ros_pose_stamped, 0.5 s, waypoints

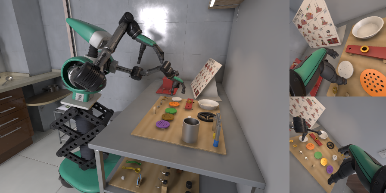R 472 -234 327, 5 0 -100, 100 1 5, 96, tips 15 -12 123, 21 106 124, 4 106 125, -13 107 122, -28 104 102. L 668 30 66, 0 0 -100, -86 -51 0, 86, tips 15 3 125, 23 -97 125, 6 -97 125, -10 -41 66, -22 -39 60. Base. Camera 489 -1084 447, -5 94 -35, 100 5 0
right_pose: {position: {x: 0.4720, y: -0.2341, z: 0.3267}, orientation: {x: 0.704, y: 0.710, z: 0.020, w: 0.018}}
right_gripper: {position: 0.0960}
right_thumb: {thumb_x: 0.0149, thumb_y: -0.0121, thumb_z: 0.1231}
right_index: {index_x: 0.0211, index_y: 0.1057, index_z: 0.1242}
right_middle: {middle_x: 0.0039, middle_y: 0.1063, middle_z: 0.1253}
right_ring: {ring_x: -0.0125, ring_y: 0.1067, ring_z: 0.1216}
right_little: {little_x: -0.0282, little_y: 0.1044, little_z: 0.1022}
left_pose: {position: {x: 0.6679, y: 0.0303, z: 0.0661}, orientation: {x: -0.868, y: 0.497, z: 0.000, w: 0.002}}
left_gripper: {position: 0.0855}
left_thumb: {thumb_x: 0.0152, thumb_y: 0.0035, thumb_z: 0.1246}
left_index: {index_x: 0.0234, index_y: -0.0971, index_z: 0.1252}
left_middle: {middle_x: 0.0061, middle_y: -0.0970, middle_z: 0.1253}
left_ring: {ring_x: -0.0099, ring_y: -0.0405, ring_z: 0.0662}
left_little: {little_x: -0.0216, little_y: -0.0391, little_z: 0.0597}
base: {forward: 0.0000, left: 0.0000, turn_left: 0.000}

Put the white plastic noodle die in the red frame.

right_pose: {position: {x: 0.4717, y: -0.2344, z: 0.3268}, orientation: {x: 0.704, y: 0.710, z: 0.020, w: 0.018}}
left_pose: {position: {x: 0.6633, y: 0.0239, z: 0.0200}, orientation: {x: -0.866, y: 0.501, z: -0.001, w: 0.002}}
left_gripper: {position: 0.0857}
left_thumb: {thumb_x: 0.0153, thumb_y: 0.0038, thumb_z: 0.1246}
left_index: {index_x: 0.0241, index_y: -0.0970, index_z: 0.1259}
left_middle: {middle_x: 0.0061, middle_y: -0.0980, middle_z: 0.1252}
left_ring: {ring_x: -0.0099, ring_y: -0.0406, ring_z: 0.0662}
left_little: {little_x: -0.0214, little_y: -0.0391, little_z: 0.0597}
base: {forward: 0.0000, left: -0.0002, turn_left: 0.000}
